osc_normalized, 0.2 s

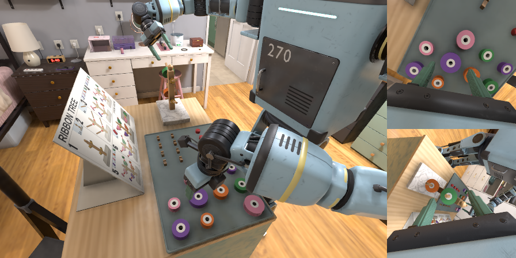R 326 -497 262, -26 69 -68, -61 42 67, 72. L 460 115 77, 3 -19 -98, -98 -18 0, 72. Base. Camera 637 368 530, -39 -68 -62, -88 47 4

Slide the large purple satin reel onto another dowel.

[0.000, 0.000, 0.000, 0.000, 0.000, 0.000, -0.30, 0.000, -0.011, -0.004, 0.000, 0.000, 0.000, -0.31, 0.000, 0.000, 0.000]
